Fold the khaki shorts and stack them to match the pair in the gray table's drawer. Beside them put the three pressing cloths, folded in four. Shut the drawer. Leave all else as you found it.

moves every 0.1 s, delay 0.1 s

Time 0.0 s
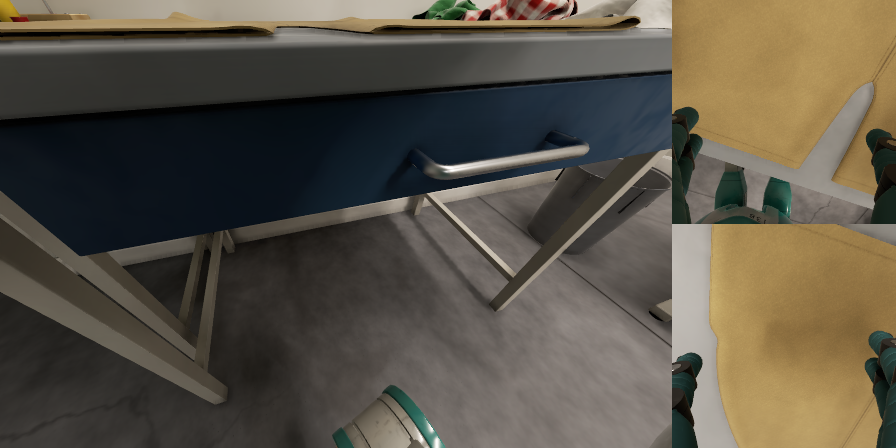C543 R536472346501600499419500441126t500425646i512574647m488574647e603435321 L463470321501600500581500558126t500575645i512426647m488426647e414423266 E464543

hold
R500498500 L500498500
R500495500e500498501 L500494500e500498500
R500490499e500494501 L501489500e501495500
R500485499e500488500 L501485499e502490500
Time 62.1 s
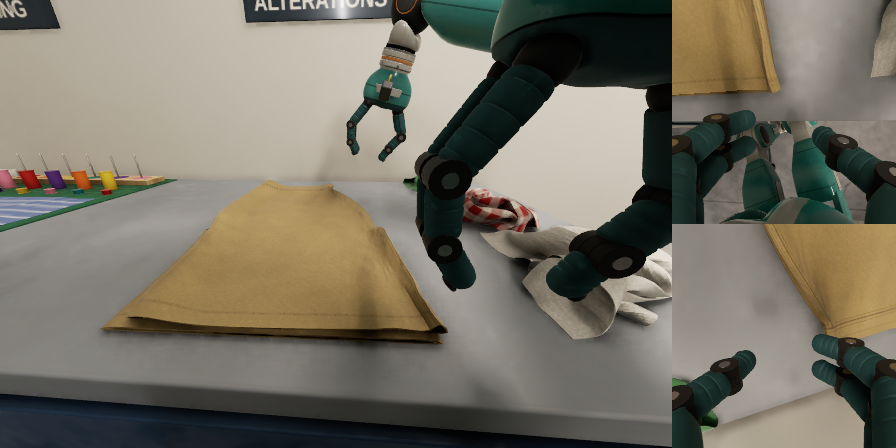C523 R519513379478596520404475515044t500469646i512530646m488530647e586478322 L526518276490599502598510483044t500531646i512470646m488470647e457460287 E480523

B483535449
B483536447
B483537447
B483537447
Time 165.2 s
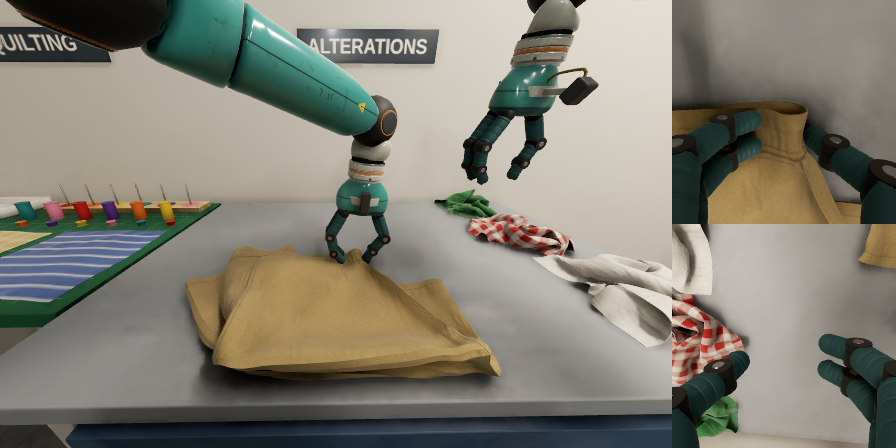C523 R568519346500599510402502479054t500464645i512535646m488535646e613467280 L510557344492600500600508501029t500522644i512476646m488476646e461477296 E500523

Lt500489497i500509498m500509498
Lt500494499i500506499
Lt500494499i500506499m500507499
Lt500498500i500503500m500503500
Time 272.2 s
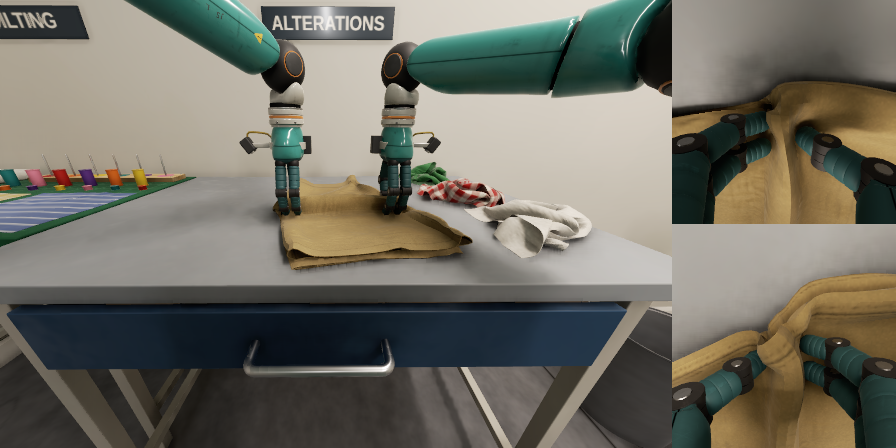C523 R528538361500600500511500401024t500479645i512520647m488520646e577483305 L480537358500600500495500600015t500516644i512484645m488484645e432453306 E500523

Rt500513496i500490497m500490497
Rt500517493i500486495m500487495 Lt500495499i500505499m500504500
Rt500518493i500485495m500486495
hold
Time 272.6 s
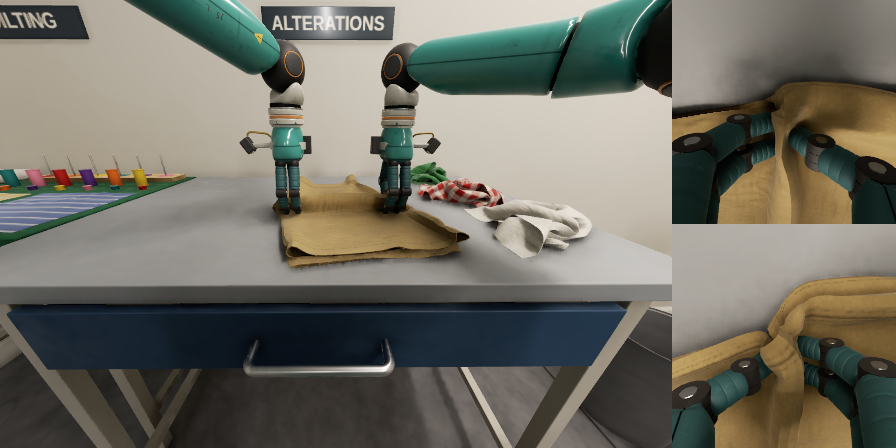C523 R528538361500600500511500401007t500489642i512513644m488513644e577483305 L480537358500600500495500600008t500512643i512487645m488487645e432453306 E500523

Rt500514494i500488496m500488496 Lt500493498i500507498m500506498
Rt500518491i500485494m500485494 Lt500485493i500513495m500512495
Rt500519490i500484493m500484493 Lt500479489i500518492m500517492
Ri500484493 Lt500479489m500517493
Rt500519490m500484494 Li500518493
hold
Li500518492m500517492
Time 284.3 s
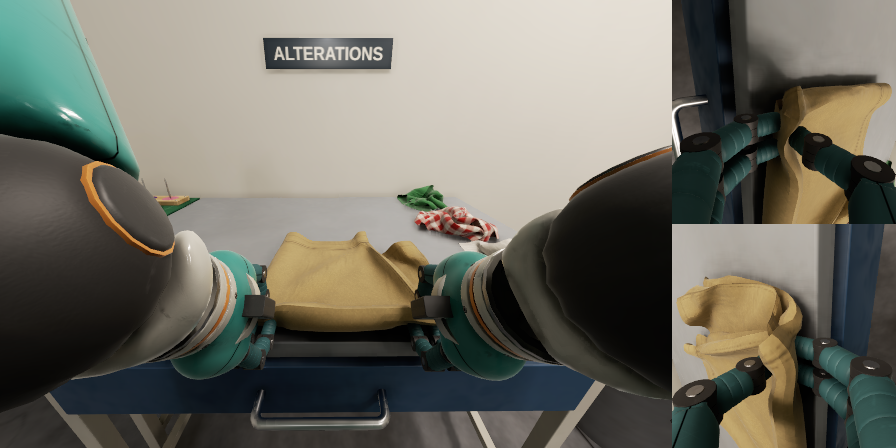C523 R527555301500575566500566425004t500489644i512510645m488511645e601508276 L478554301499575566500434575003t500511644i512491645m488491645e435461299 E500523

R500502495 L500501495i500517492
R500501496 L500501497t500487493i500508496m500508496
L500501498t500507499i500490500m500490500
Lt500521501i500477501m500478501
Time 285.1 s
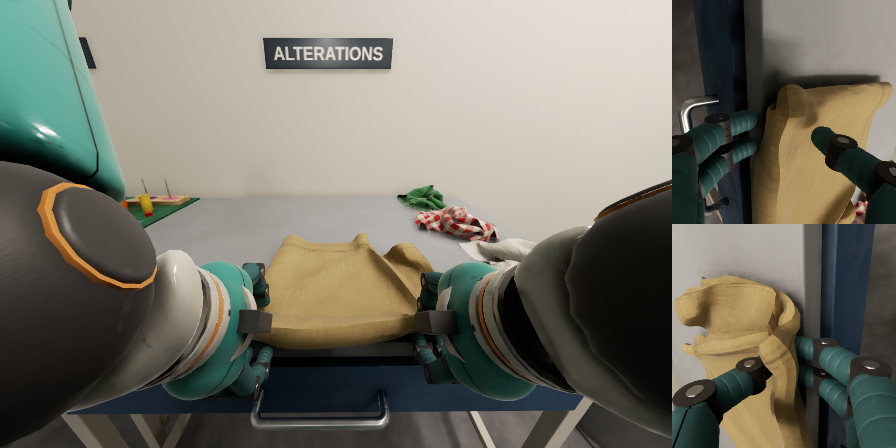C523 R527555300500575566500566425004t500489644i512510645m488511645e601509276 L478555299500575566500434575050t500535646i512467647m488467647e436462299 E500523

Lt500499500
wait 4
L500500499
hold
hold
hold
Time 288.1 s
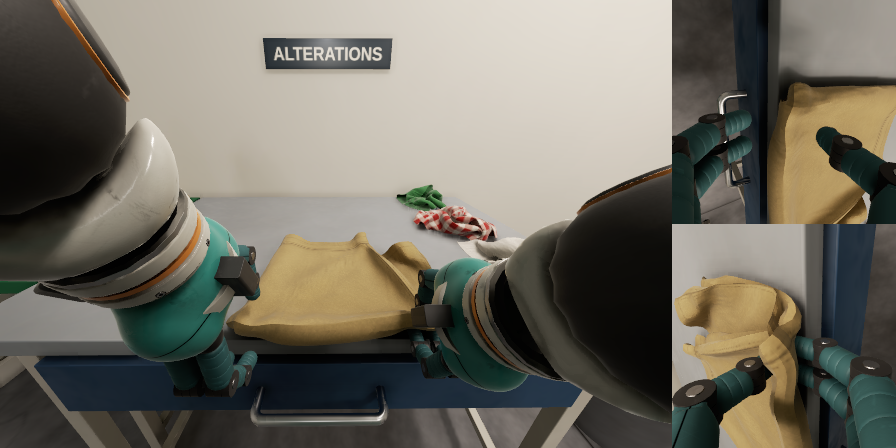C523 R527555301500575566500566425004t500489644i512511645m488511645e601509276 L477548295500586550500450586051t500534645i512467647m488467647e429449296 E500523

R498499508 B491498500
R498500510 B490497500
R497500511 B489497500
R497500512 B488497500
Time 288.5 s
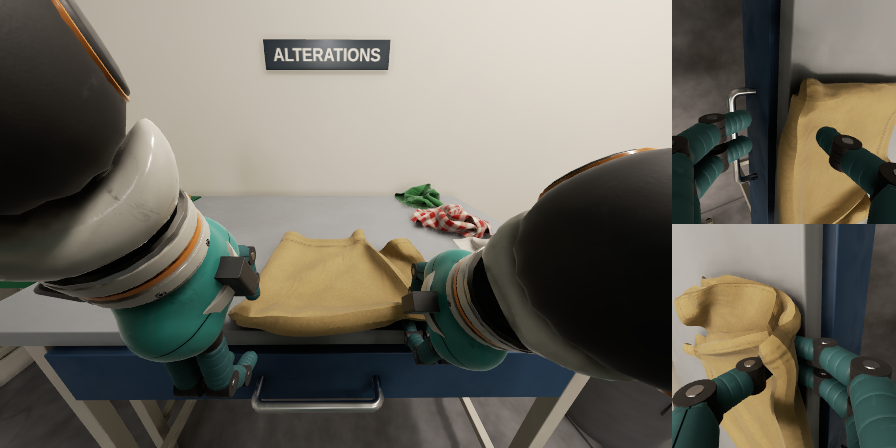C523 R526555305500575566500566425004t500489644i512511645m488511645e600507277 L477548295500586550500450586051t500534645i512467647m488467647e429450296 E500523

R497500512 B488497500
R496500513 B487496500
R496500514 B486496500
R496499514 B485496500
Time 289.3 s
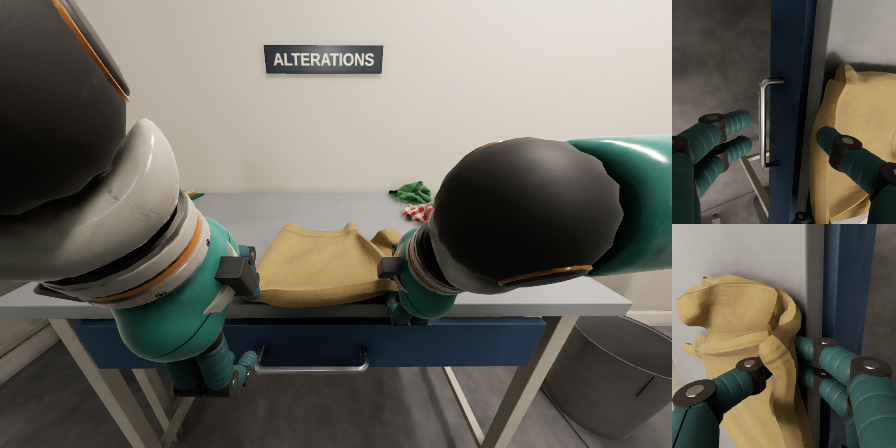C523 R522555318500575566500566425004t500489644i512511645m488511645e597505280 L477548295500586550500450586051t500534645i512467647m488467647e429450295 E500523

R495500515 B484495500
R496500516 B484496500
R496499516 B484496500
R495499515 B485496500
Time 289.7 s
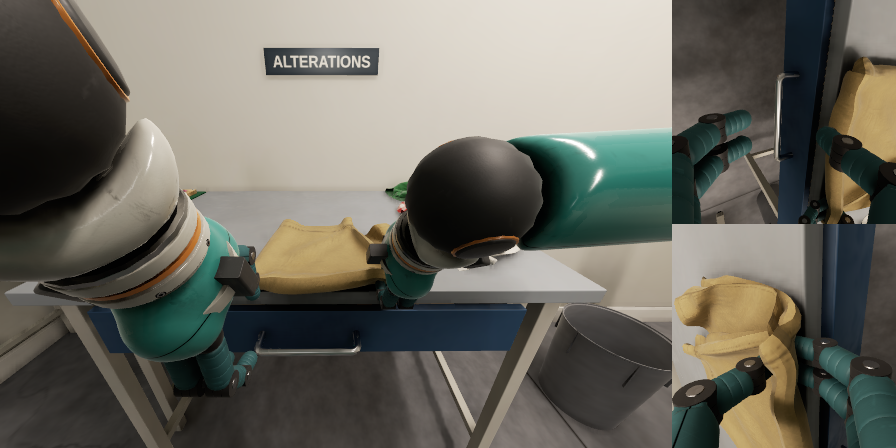C523 R520555325500575566500566425004t500489644i512511645m488511645e595504282 L477548295499586550500450586051t500534645i512467647m488467647e429450295 E500523

R496500515 B485496500
R496500514 B486496500
R496500513 B487496500
R496500513 B487496500
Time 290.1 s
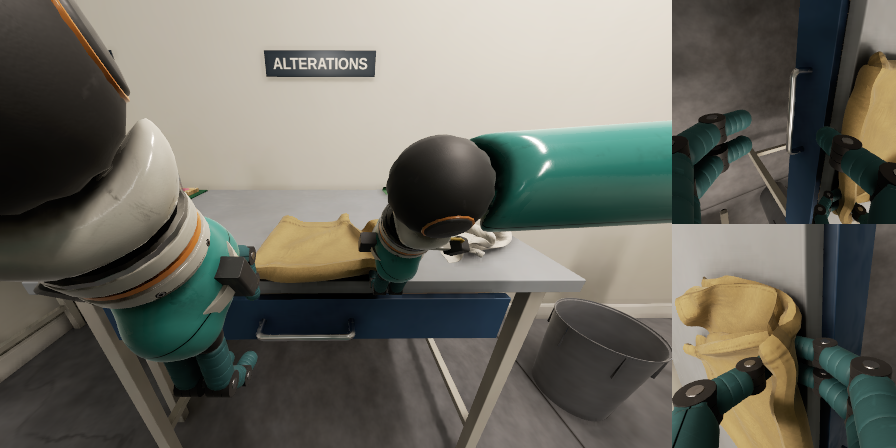C523 R518555331500575566500566425004t500489644i512510645m488511645e592503284 L477548295500586550500450586051t500534645i512467647m488467647e429450296 E500523

R497500512 B488497500
R498499510 B489497500
R497500510 B490497500
R497500509 B491498500
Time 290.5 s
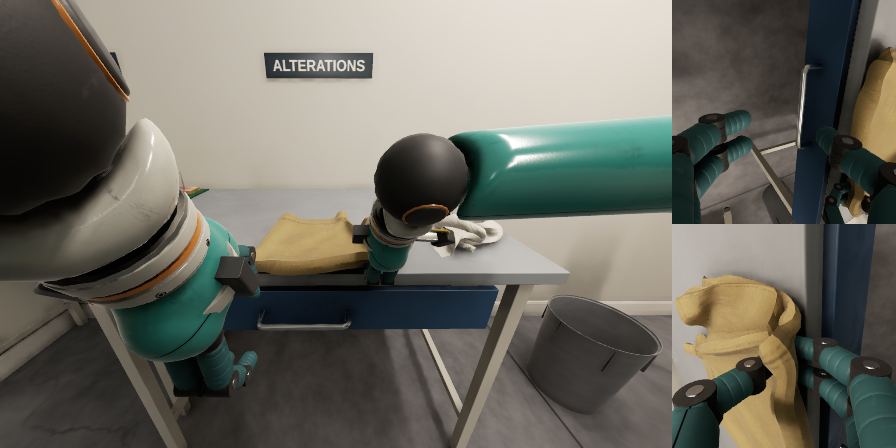C523 R517555336500575566500566425004t500489644i512510645m488511645e590502286 L477548295500586550500450586051t500534645i512467647m488467647e429450296 E500523

R498500507 B492498500
R498500506 B493498500
R499500505 B495498500
R500500504 B496499500
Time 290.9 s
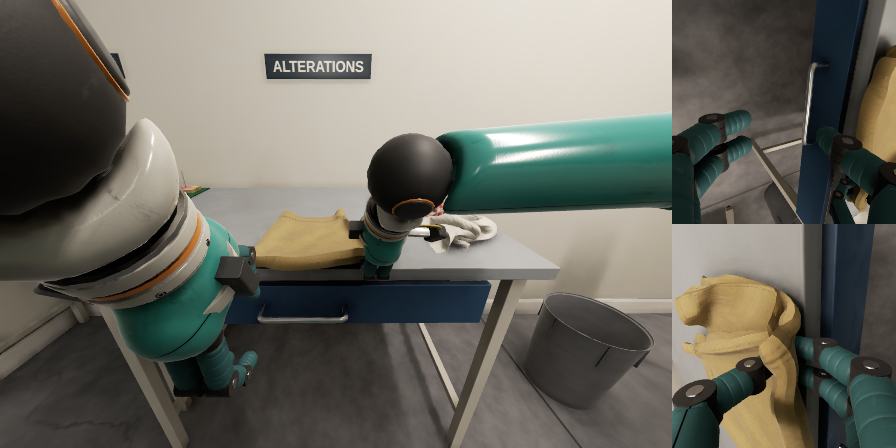C523 R516555339500575566500566425004t500489644i512510645m488511645e589502287 L477548295500586550500450586051t500534645i512467647m488467647e429450296 E500523

R500500503
hold
hold
R500500500
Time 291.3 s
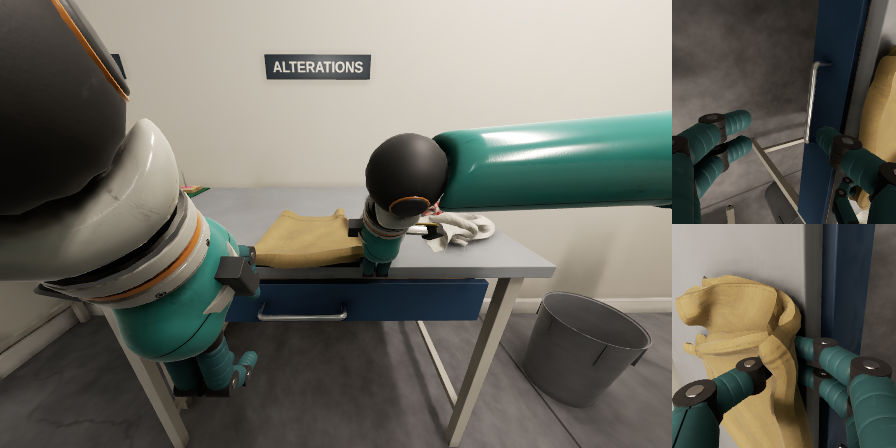C523 R516555340500575566500566425004t500489644i512510645m488511645e589501287 L477548295500586550500450586051t500534645i512467647m488467647e429450296 E500523

hold
hold
L500509507504500500500t500498500i500502500m500501500
L499519513509500500500t500494499i500504499m500504499
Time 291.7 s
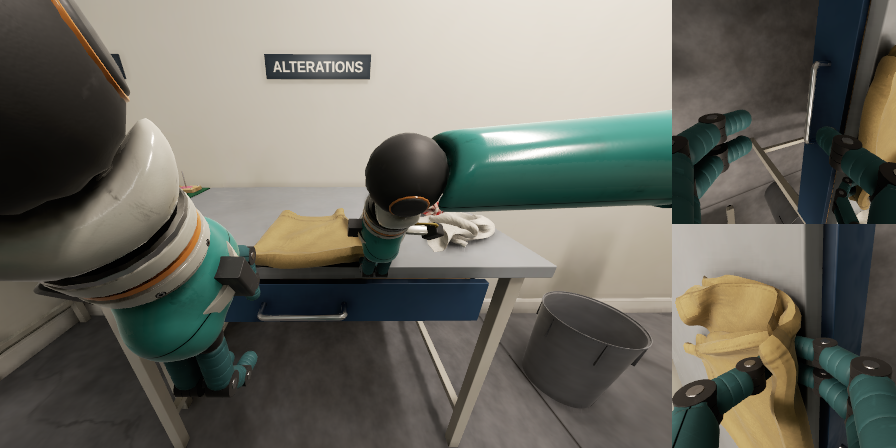C523 R516555340500575566500566425004t500489644i512510645m488511645e589501287 L477550296499585552500448585050t500534645i512467647m488467647e429451297 E500523

L499523515510500500500t500497500i500502500m500502500e510528506
L499521516511500500500t500492499i500507499m500507499e511526504
L500521516511500500500t500499500i500501500m500501500
L500521515510500500500t500494499i500505499m500505499e503532501
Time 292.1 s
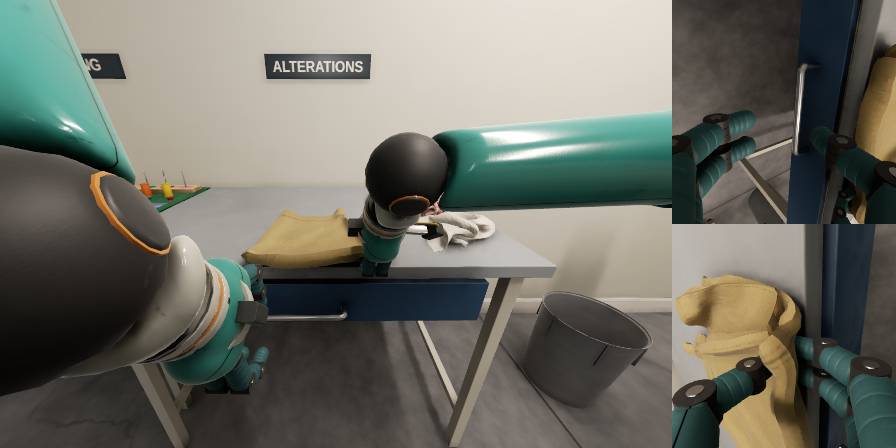C523 R516555340500575567500567425004t500489644i512510645m488511645e589501287 L477559303499576565500435576039t500528645i512472646m488472646e433464299 E500523

L499522514510501500500t500502501i500500501m500500501
L499522515510501500500t500501501i500501501m500501501e508527500
L500521515510500500500t500498500i500501500m500501500e529513501
L500519516509500500500t500499500i500502500m500502500e543504500
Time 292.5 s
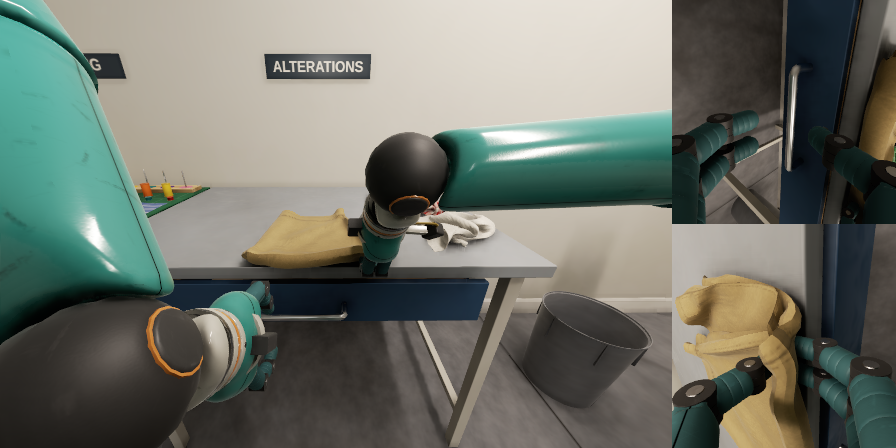C523 R516555340500575566500566425004t500489644i512511645m488511645e589501287 L476569310500565576500424565038t500528645i512473647m488472647e439475299 E500523

L500515518508500500500t500497499i500503499m500502499e538501499
L499514519506500500500t500499500i500502500m500502500e527504498
L499512518505500500500t500496499i500503499m500503499e520505497
L500510518505500500500t500498501i500502501m500502501e516505497
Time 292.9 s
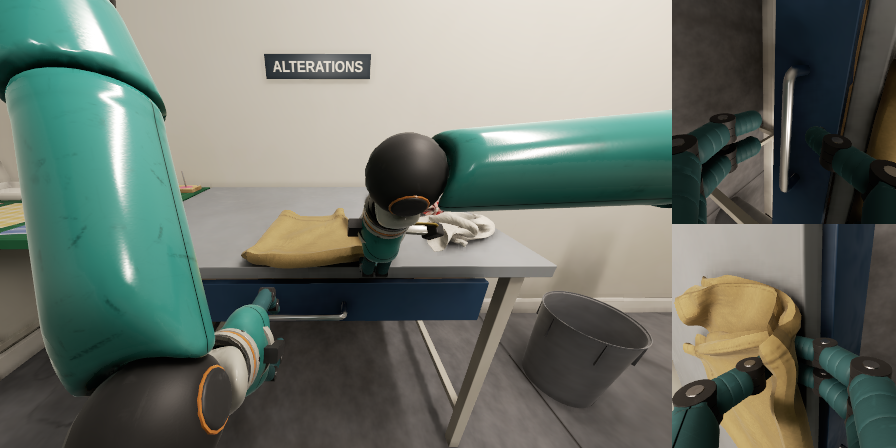C523 R516555340500575566500566425004t500489644i512510645m488511645e589501287 L476575318500557582500418557033t500525645i512475646m488475646e452476298 E500523

L500510519504500500500t500497500i500502500m500502500e513507497
L500511517503500500500t500491498i500507499m500507499e511508497
L500506510502500500500t500501500i500501500m500501500e507505498
L500502503
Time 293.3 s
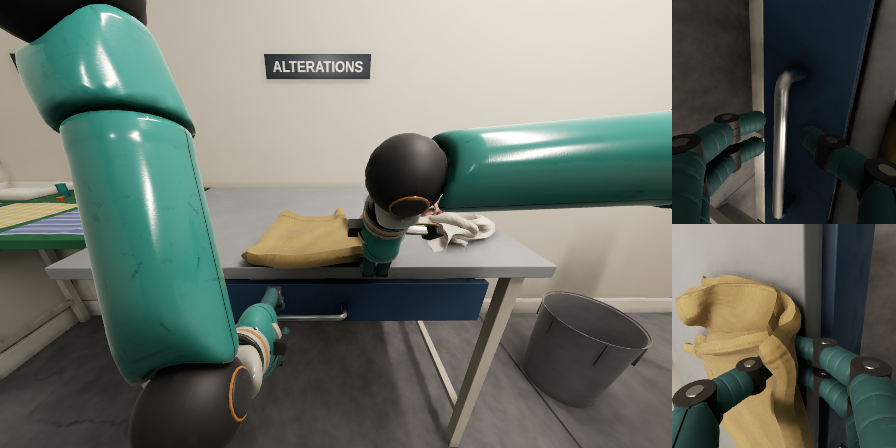C523 R516555340500575566500566425004t500489644i512510645m488511645e589501287 L476578325500552585500415552023t500519644i512480646m488479646e457479297 E500523

hold
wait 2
Li500499500
L499500500
hold
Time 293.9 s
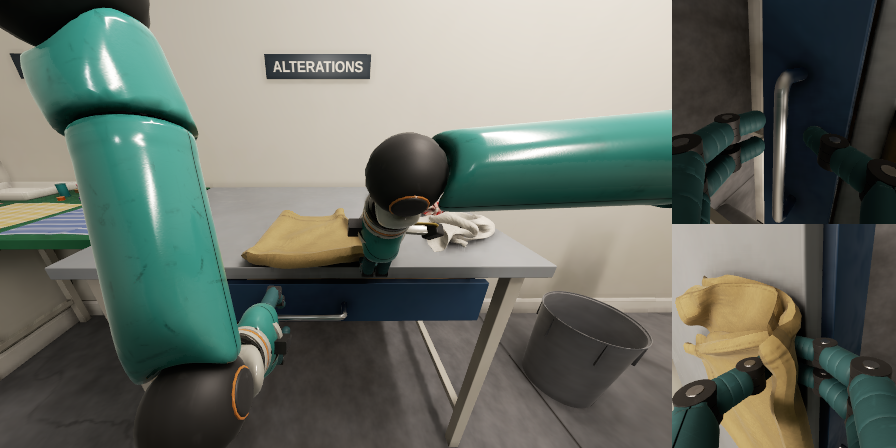C523 R516555340500575566500566425004t500489644i512510645m488511645e589501287 L476578325500553585500415553030t500524645i512477646m488477646e457479297 E500523

L499500499
hold
hold
hold
L500502503
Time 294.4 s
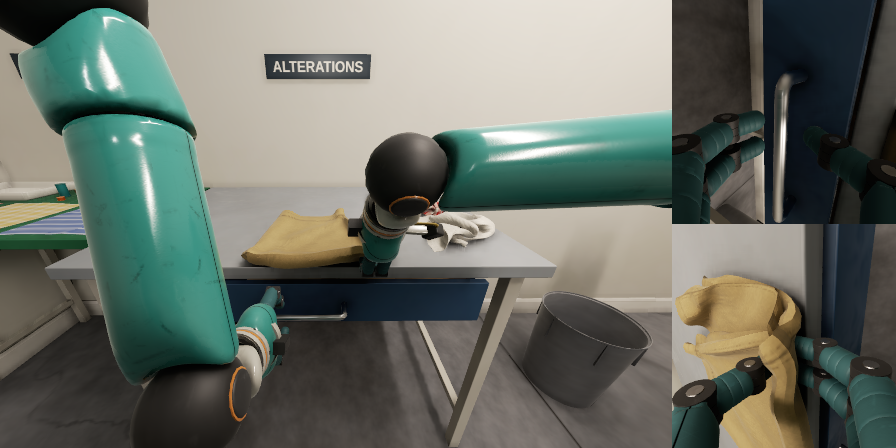C523 R516555340500575566500566425004t500489644i512510645m488511645e589501287 L476578325500553585500415553030t500524645i512477646m488477646e456479297 E500523

L500503506
L501504507500499500500t500497499i500503499m500502499
L501504507t500501500i500500501m500499500
L501504506t500497500i500502500m500502500
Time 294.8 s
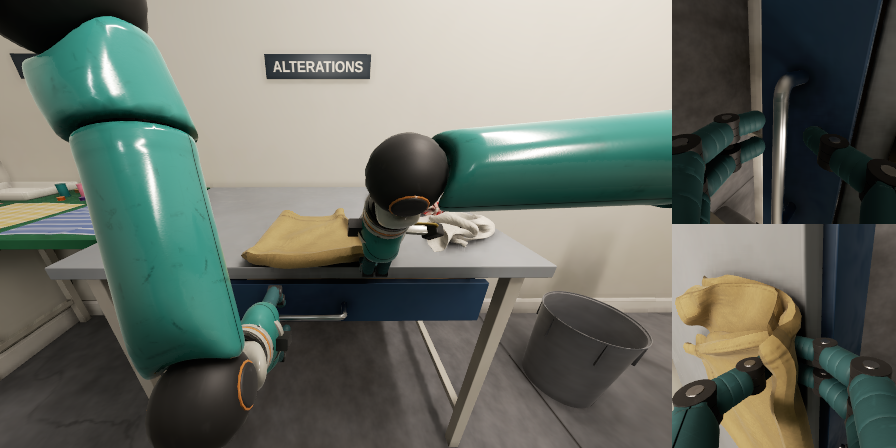C523 R516555340500575566500566425004t500489644i512510645m488511645e589501287 L476580327499553585500415553028t500523645i512478646m488478646e456480297 E500523

L500503506t500498501i500502501
L500502505t500496499i500504499m500503500
L500502504t500489496i500510497m500509498
L500502503t500499500i500501499m500501500
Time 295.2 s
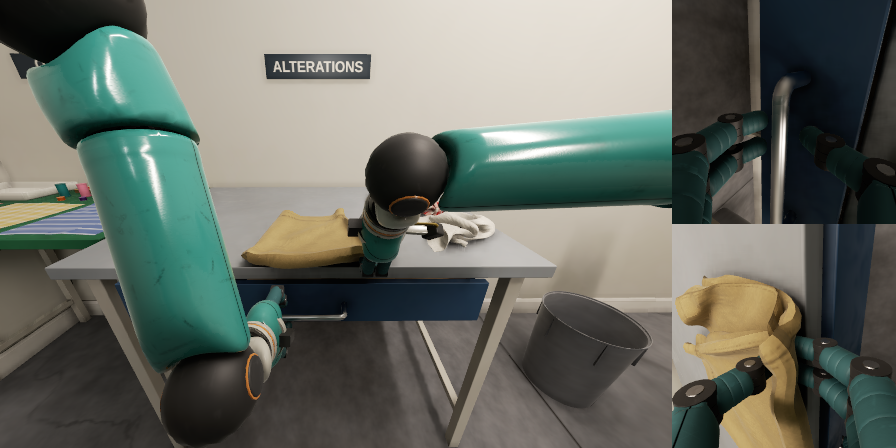C523 R516555340500575566500566425004t500489644i512510645m488511645e589501287 L476581330499553585500415553020t500518644i512482646m488481646e456481297 E500523

L500502502t500495499i500505499m500504499
L500502502t500502502i500500501m500500501
L500502503t500497500i500502500m500503500
Lt500488495i500510497m500510497
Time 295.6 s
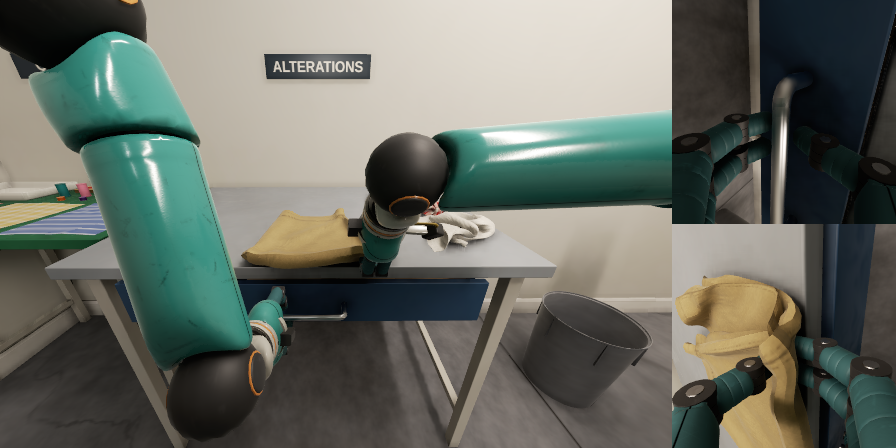C523 R516555340500575566500566425004t500489644i512511645m488511645e589501287 L476582331499553585500415553015t500516644i512485646m488484646e455481297 E500523

Lt500499500i500500501m500501500
Lt500494498i500505499m500505499
Lt500504504i500498503m500498503
Lt500501503i500502502m500501502
Lt500501502i500502501m500502501
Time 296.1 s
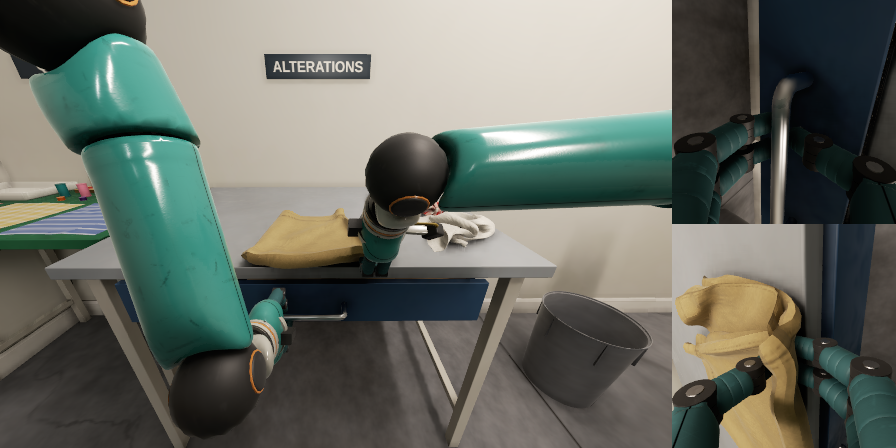C523 R516555340500575566500566425004t500489644i512510645m488511645e589501287 L476582331499553585500415553006t500511644i512489646m488488646e455481297 E500523

Lt500497501i500505500m500505500
Lt500495500i500506500m500505500
Li500505500m500505500
Lt500497500i500502500m500503500
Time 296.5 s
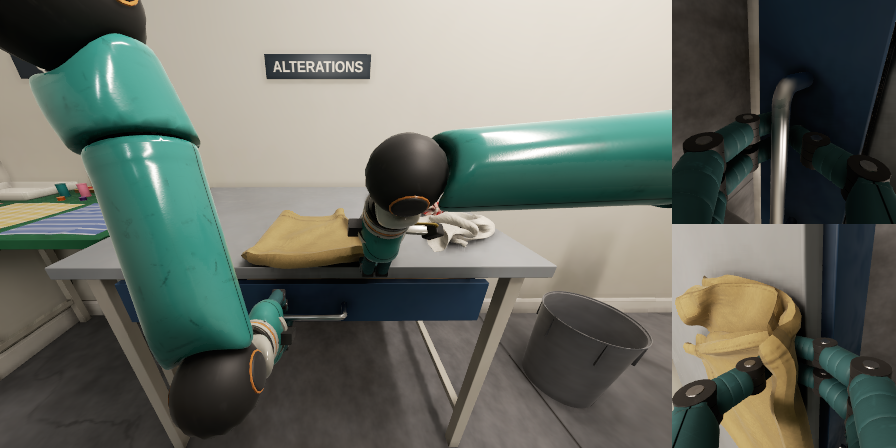C523 R516555340500575566500566425004t500489644i512510645m488511645e589501287 L476582331499553585500415553000t500509645i512493647m488492647e455481297 E500523

Lt500489495i500508496m500508496
Lt500480489i500516492m500515492
Lt500476484i500521488m500519489
Lt500478486i500519490m500518491
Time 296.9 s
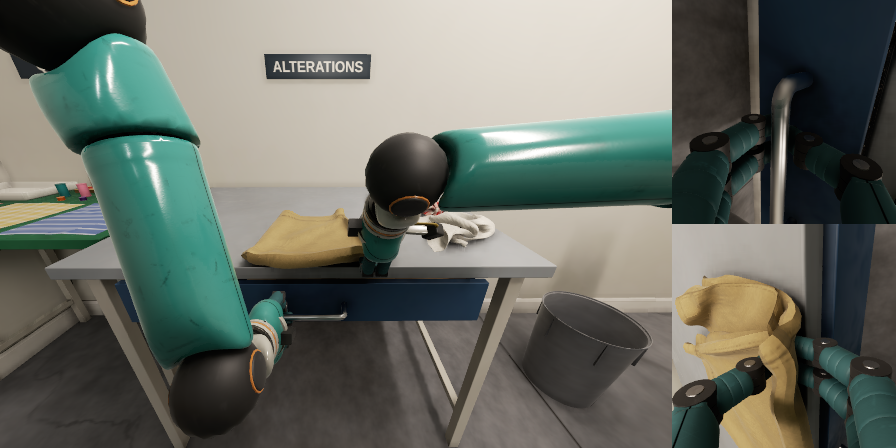C523 R516555340500575566500566425004t500489644i512511645m488511645e589501287 L476582331499552585500415552000t500503643i512497645m488497645e455481297 E500523

hold
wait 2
R500500501
R500500502 B498500500
R500500504 B496500500
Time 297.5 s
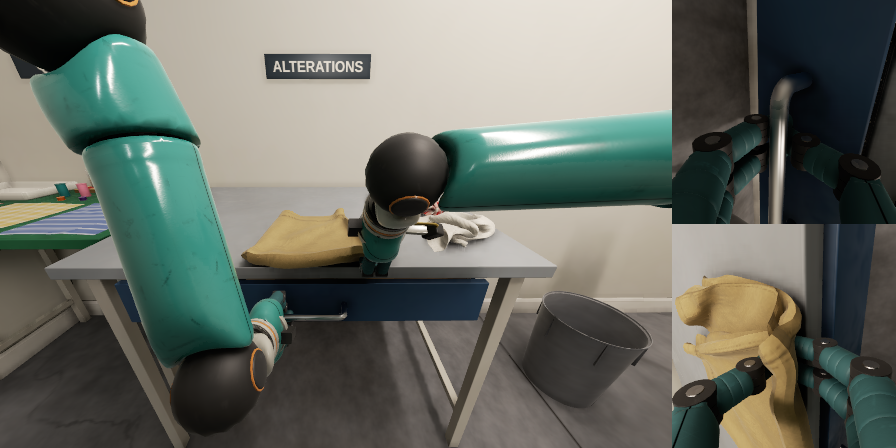C523 R516555340500575566500566425004t500489644i512511645m488511645e589501287 L476582332499552585500415552000t500502643i512498645m488498645e455481297 E500523

R500499505 B494500500
R500499506 B493500500
R500499507 B492500500
R500499507 B491500500
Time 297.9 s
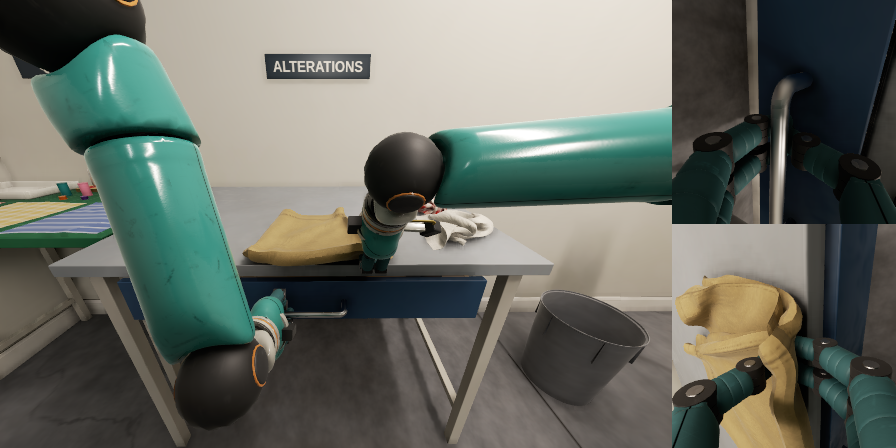C523 R516555343500575566500566425004t500489644i512511645m488511645e588501287 L476582333499552585500415552000t500502643i512498645m488498645e455481296 E500523

R500499508 B490500500
R500500509 B490500500
R500499509 B490500500
R499499509 Li500518490 B490500500
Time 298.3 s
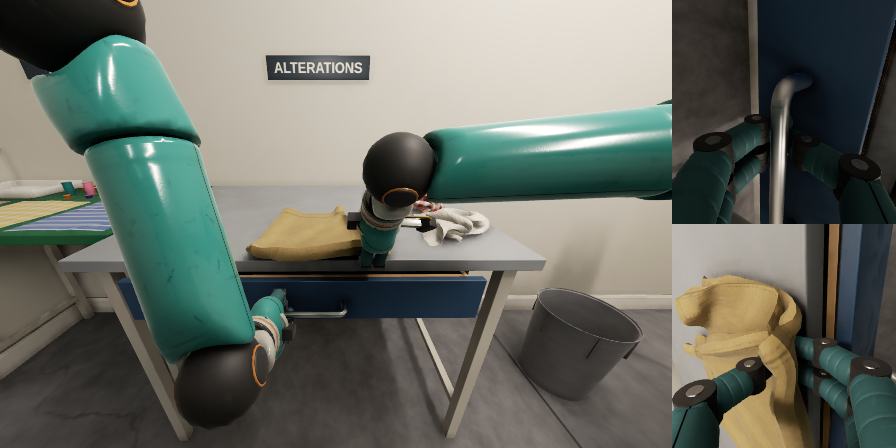C523 R516555347500575566500566425004t500489644i512511645m488511645e587500287 L476582333499552585500415552000t500502643i512498645m488498645e455481296 E500523

R499499509 B490500500
R500499508 B491500500
R500499507 B492500499
R500500506 B493500499
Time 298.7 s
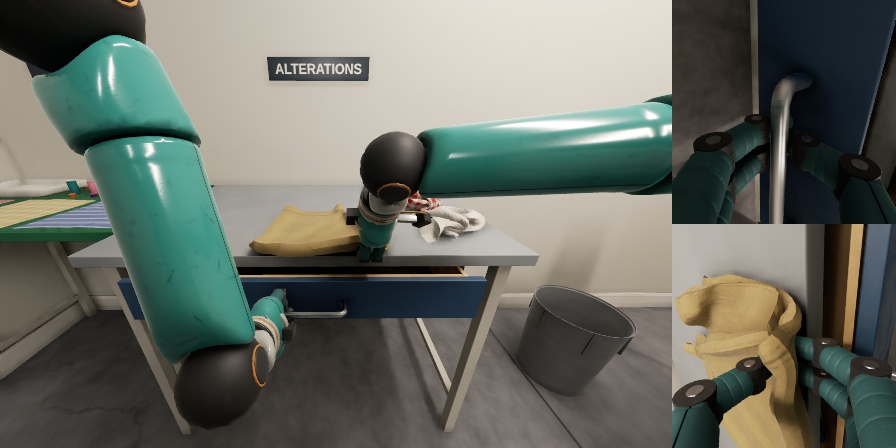C523 R516555351500575566500566425004t500489644i512511645m488511645e586499288 L476582333499552585500415552000t500502643i512498645m488498645e455481296 E500523

R500500505 B494500500
R500499503 B495500500
R501499502 B496500500
hold
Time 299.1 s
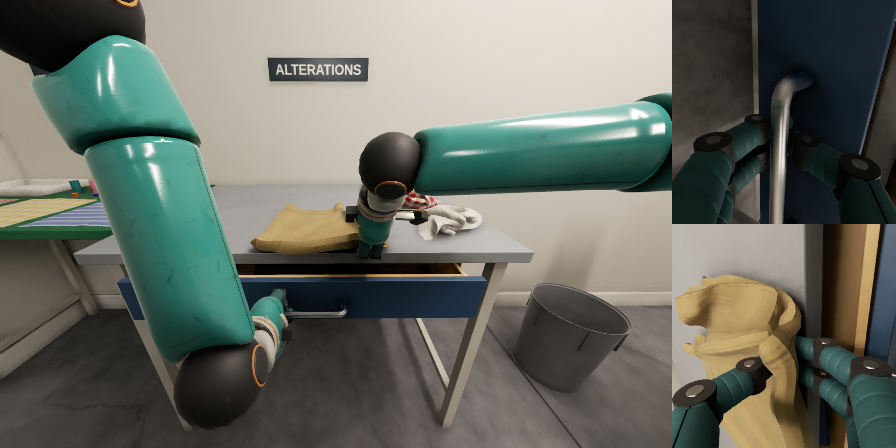C523 R516555354500575566500566425004t500489644i512510645m488511645e585499289 L476582333499552585500415552000t500502643i512499645m488498645e455481296 E500523

R500499501
R500500502 B499500500
R500500503 B496500500
R500499505 B494500500
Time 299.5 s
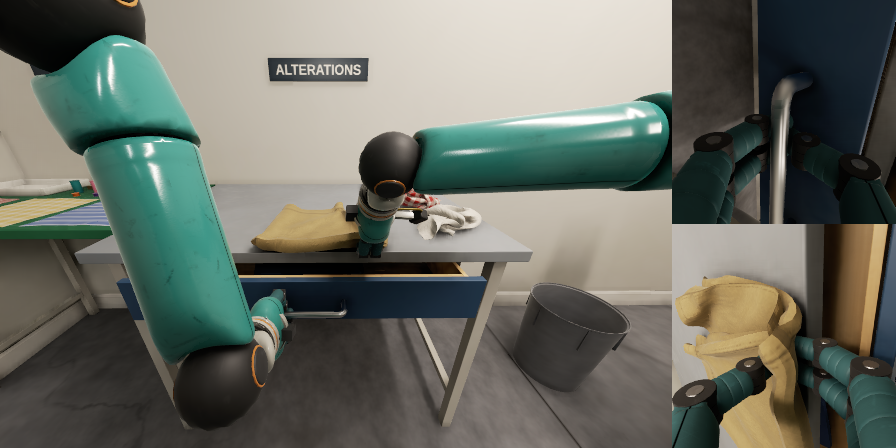C523 R516556354500575566500566425004t500489644i512510645m488511645e585499289 L476582333499552585500415552000t500502643i512499645m488498645e455481296 E500523

R500498506 B492500500
R500499508 B490500500
R499499510 B488500500
R499498511 B487500500
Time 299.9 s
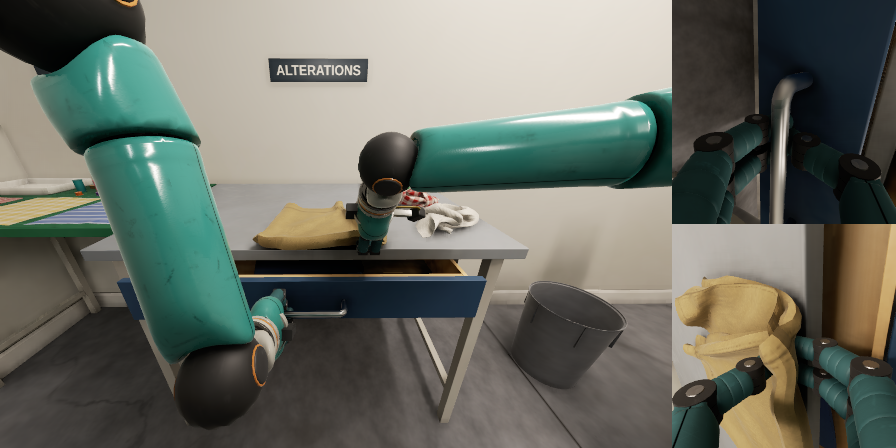C523 R516556358500575566500566425004t500489644i512511645m488511645e583498289 L476582333499552585500415552000t500502643i512499645m488498645e455481296 E500523

R500499512 B487500500
R500499513 B486500500
R500499515 B485500499
R500499514 B484500499
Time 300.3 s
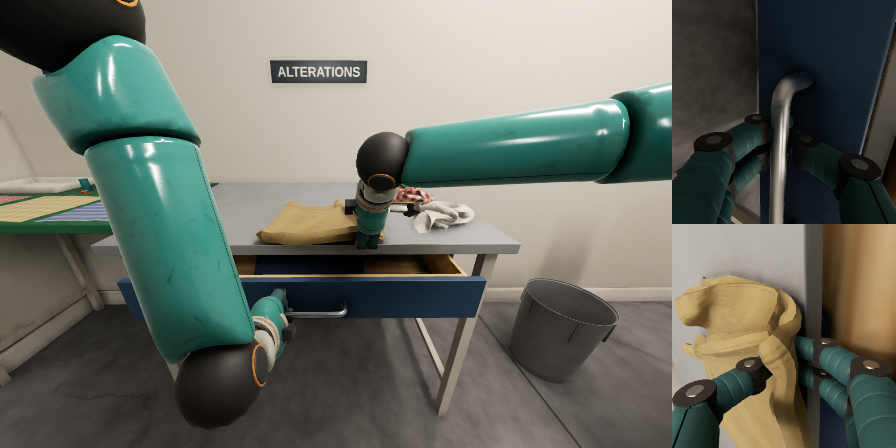C523 R516555364500575566500566425004t500489644i512511645m488511645e580498290 L476582333499552585500415552000t500502643i512499645m488498645e455481296 E500523

R500499514 B484500500
R500499515 B484500500
R500499515 B485500500
R500499513 B485500500
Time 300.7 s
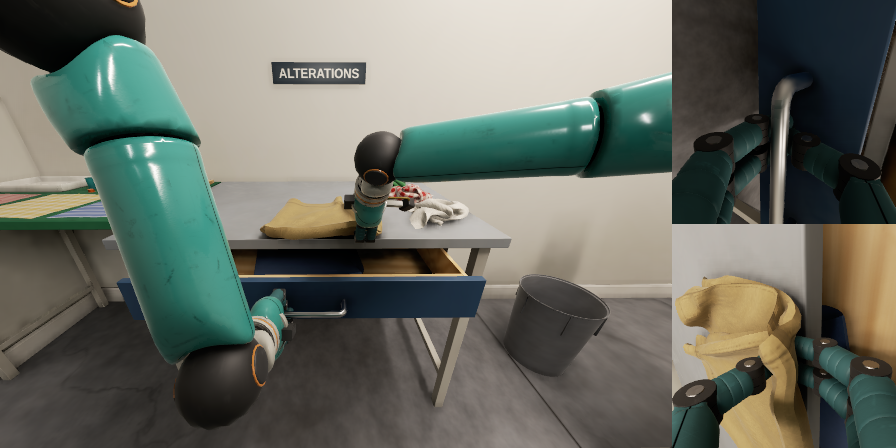C523 R515555371500575566500566425004t500489644i512511645m488511645e576497292 L476582333499552585500415552000t500502643i512499645m488498645e455481296 E500523

R500499513 B486500500
R500499512 B487500500
R500499510 B488500500
R500499509 B489500499
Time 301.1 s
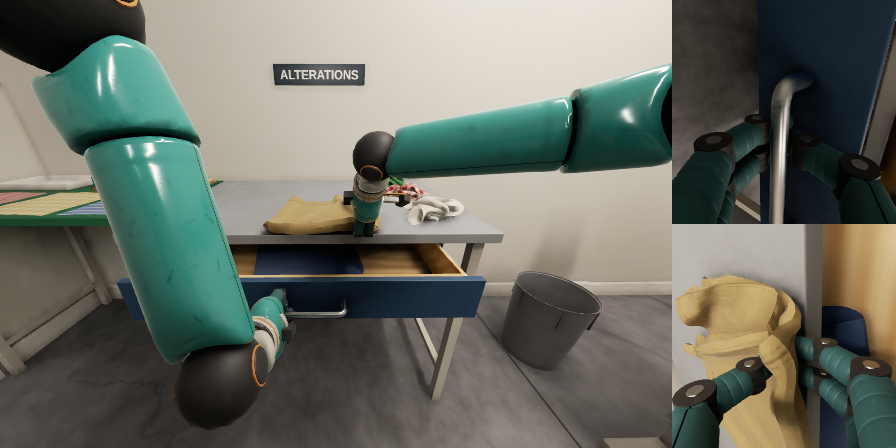C523 R515555377500575566500566425004t500489644i512510645m488511645e573496293 L476582333499552585500415552000t500502643i512499645m488498645e455481296 E500523

R500499507 B491500499
R500499506 B493500500
R500499505 B495500500
B497500500
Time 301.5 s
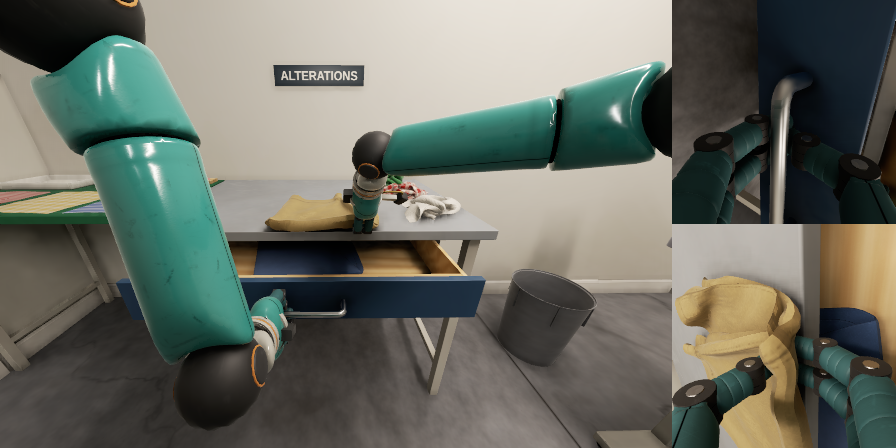C523 R515555381500575566500566425004t500489644i512510645m488511645e570496294 L476582333499552585500415552000t500502643i512499645m488498645e455481297 E500523

R500500500
hold
hold
hold
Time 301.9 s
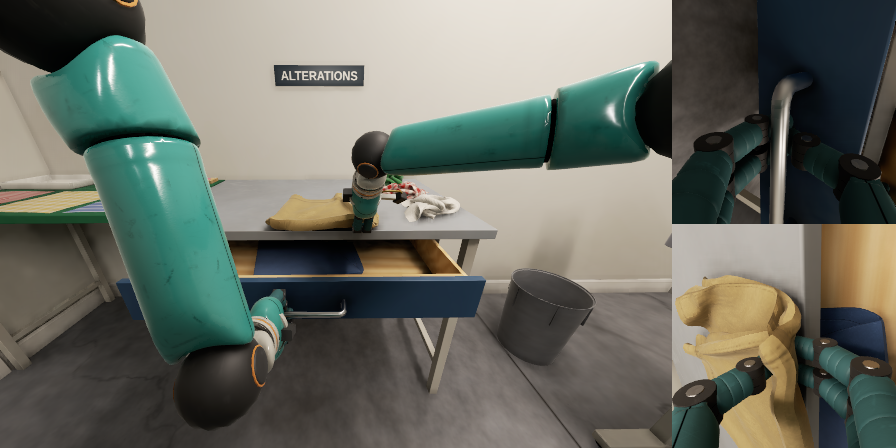C523 R515555381500575566500566425004t500489644i512510645m488511645e570496294 L476582333499552585500415552000t500502643i512499645m488498645e455481297 E500523

R500499499 L501499486500500500500
L501499472e507504498
L501500461e509506497
L501499458t500478486e507508497
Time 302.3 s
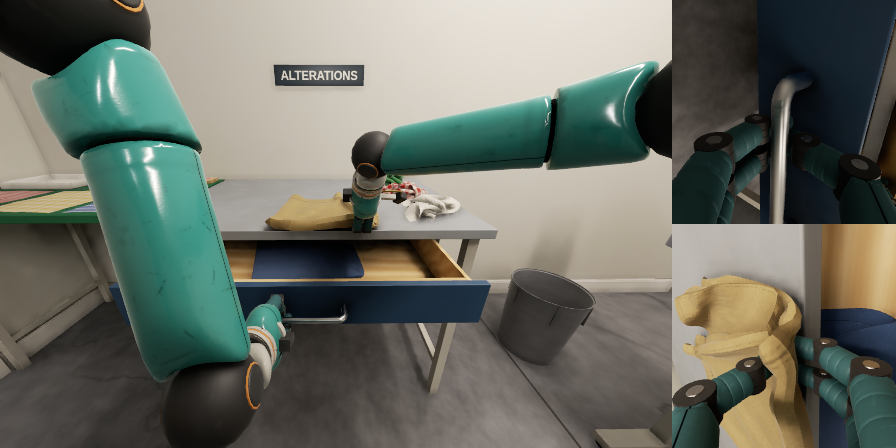C523 R515555381500575566500566425004t500489644i512510645m488511645e570496294 L476582325499551586499414551000t500503643i512499645m488498645e457483296 E500523

L500499459e505510497
L500500460e506511496
L500500460m500517491e504514496
L500500459e501516496
